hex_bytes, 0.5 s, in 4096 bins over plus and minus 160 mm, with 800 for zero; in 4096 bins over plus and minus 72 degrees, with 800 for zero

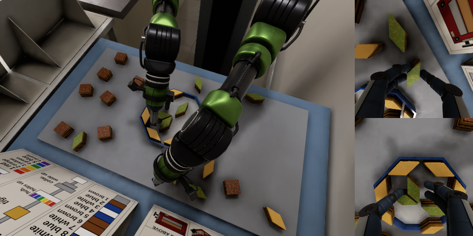R -53 532 278, 0 100 0, 27 0 96, 42, tips 0 -30 145, 12 29 147, -12 29 146. L -11 541 89, 0 100 0, -87 0 -49, 20, tips 0 20 145, 12 -14 147, -12 -20 146. Base. Camera 587, 0 90 44, 100 0 0

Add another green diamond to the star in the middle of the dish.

9CC6D46DE8017FD9A4AB28008008008008008008008008006FF76A63F7FD80182AF68800800800800800800800800800800800800
